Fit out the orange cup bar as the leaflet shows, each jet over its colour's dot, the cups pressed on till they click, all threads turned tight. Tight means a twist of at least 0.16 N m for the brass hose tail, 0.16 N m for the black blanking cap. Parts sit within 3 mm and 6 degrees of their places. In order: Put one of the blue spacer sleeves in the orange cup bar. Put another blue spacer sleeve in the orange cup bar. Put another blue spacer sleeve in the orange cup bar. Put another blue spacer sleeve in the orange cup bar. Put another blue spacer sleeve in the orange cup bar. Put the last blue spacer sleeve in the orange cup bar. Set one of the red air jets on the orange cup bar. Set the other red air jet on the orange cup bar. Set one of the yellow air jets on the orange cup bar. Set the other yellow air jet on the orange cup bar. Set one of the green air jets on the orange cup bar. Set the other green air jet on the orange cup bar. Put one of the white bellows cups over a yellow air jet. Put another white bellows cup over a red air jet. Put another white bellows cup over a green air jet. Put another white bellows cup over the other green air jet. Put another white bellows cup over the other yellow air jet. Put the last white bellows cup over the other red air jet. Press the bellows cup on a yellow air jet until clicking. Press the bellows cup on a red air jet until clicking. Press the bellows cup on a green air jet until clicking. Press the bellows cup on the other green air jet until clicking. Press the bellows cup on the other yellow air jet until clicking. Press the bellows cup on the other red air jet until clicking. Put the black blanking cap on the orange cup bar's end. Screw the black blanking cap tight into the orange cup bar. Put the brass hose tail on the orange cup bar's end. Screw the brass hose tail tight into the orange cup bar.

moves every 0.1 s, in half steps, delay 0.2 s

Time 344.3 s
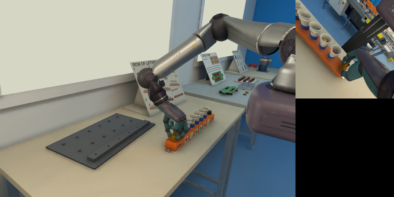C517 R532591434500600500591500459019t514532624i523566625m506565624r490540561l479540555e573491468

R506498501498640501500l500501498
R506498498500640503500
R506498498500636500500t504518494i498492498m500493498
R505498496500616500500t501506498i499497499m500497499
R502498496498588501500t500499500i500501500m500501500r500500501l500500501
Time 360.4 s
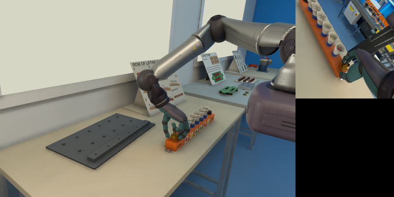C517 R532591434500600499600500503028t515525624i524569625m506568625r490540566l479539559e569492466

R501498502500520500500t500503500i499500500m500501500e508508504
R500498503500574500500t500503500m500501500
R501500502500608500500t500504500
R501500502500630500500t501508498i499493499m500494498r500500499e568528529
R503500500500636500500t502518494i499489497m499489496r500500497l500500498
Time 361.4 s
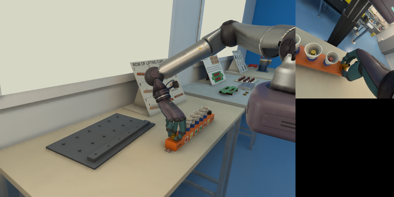C517 R532591435500600500563500422017t509532623i525564625m506565625r490540563l479539557e584496471

Rt508525490m500488495l500500498
R503498500i497487496r500500497l500500498
R503498500501500502500
R503498500500512500500r500501498l500501498
R503498500500528500500
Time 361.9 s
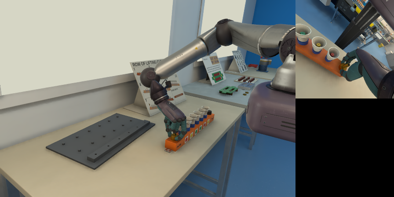C517 R532591434500600500584500445018t515532623i524565625m505564625r490540559l479540553e578495470

R503498500500538500500
R502498499501542502500r499501499l500501499
R502498499501538502500
R502498499501534502500
R503498500500524500500t509524491r500501499
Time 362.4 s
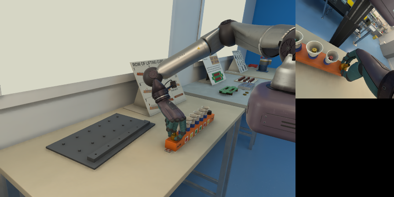C517 R532592435501600500571500429018t512532623i524565625m506564625r490541557l478541551e582495471

hold
Rt511524491r500501499
hold
hold
R503498500501514502500t512525490i498486495
R503498500501526502500
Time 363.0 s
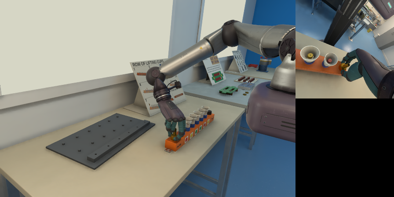C517 R532592434501600500561500421017t511532623i524565625m506564625r490543556l478541551e585496471

R503498500501524502500
Rt513525490
R503498500500506500500
Rt515525490
hold
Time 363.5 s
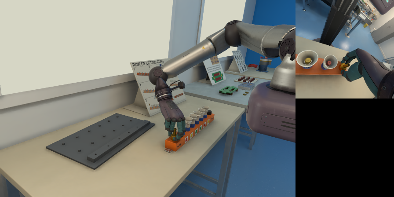C517 R532592434500600500551500414017t511532623i525564625m506564625r490543556l478541551e588495472

hold
R504498499500488500500t508513496i498493498m500494498
R503498500500476500500t499500500i500499500m500499500
R503496500500474500500t500498500i500502500m500502500
R503492500501482502500t500496500i500504500m500504500
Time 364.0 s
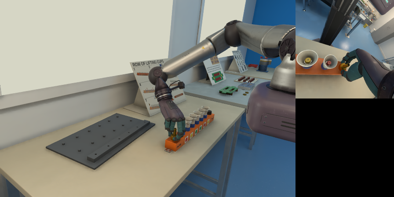C517 R532591434500600500556500417018t511531623i525565625m506564625r490543556l478541551e587495472

R503480500m500504500
R503464498i500502500
R508438494500504500500i500499500
R515418487500510500500t502498500i499500500r500498503l501498502
R529402479500514500500t503497501r500498506l501498505e554438496
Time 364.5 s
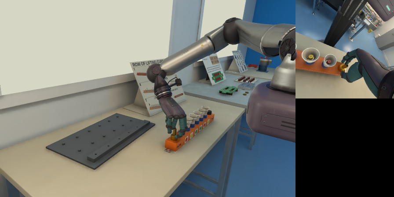C517 R532588435500600501562501421026t511527623i525569625m506569625r490543556l478541551e586493471

R545400467500514500500t503498501r500499505l500498505e566434492
R558412460500514500500t502499501i500501500r500500503e573438489
R563430457500514500500r500500502l500500502e572446487
R555452460t501500500r500500502l501500502
R542470469499508498500r500500502
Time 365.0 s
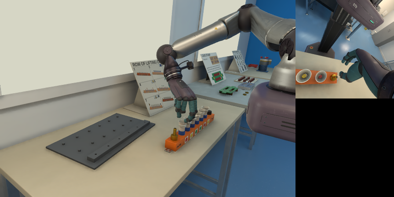C517 R540569429499600501554501416029t514525624i524569625m506569625r490541561l478539556e597481470

R524484482r500500502l500500502
R511494492r500500502l500500502
Rr500500502
hold
hold
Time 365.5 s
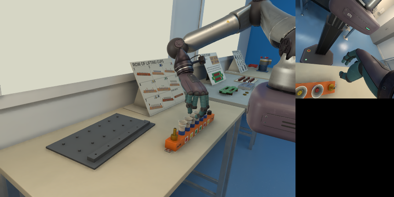C517 R546564425500600501550501414029t514525624i524569625m506569625r490541565l478539559e605475468

hold
hold
R500498497
hold
hold
